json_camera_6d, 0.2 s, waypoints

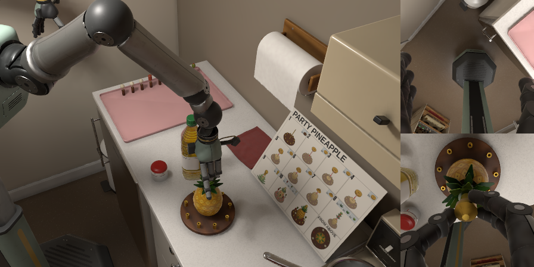R 21 118 1195, 0 72 69, 27 66 -70, 23, tips 0 -22 145, 23 10 147, 0 19 146, -23 98 133. L -615 -413 1627, -1 73 68, 94 23 -24, 126, tips 0 76 145, 23 -74 147, 0 -74 147, -23 -74 147. Base. Camera 1113, 0 -73 -68
{"right": {"position": [0.021, 0.118, 1.195], "rotation": [0.962, -0.189, 0.198, 0.274, 0.662, -0.697], "gripper": 0.023, "thumb": [0.000, -0.022, 0.145], "index": [0.023, 0.010, 0.147], "middle": [0.000, 0.019, 0.146], "ring": [-0.023, 0.098, 0.133]}, "left": {"position": [-0.615, -0.413, 1.627], "rotation": [0.333, -0.639, 0.694, 0.943, 0.230, -0.241], "gripper": 0.126, "thumb": [0.000, 0.076, 0.145], "index": [0.023, -0.074, 0.147], "middle": [0.000, -0.074, 0.147], "ring": [-0.023, -0.074, 0.147]}, "base": [0.000, 0.000, 0.000]}

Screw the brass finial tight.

{"right": {"position": [0.020, 0.118, 1.194], "rotation": [0.962, -0.190, 0.198, 0.274, 0.662, -0.698], "gripper": 0.008, "thumb": [0.000, -0.015, 0.143], "index": [0.023, 0.005, 0.145], "middle": [0.000, 0.016, 0.145], "ring": [-0.023, 0.092, 0.137]}, "left": {"position": [-0.615, -0.413, 1.627], "rotation": [0.333, -0.639, 0.694, 0.943, 0.230, -0.241], "gripper": 0.126, "thumb": [0.000, 0.076, 0.145], "index": [0.023, -0.074, 0.147], "middle": [0.000, -0.074, 0.147], "ring": [-0.023, -0.074, 0.147]}, "base": [0.000, 0.000, 0.000]}
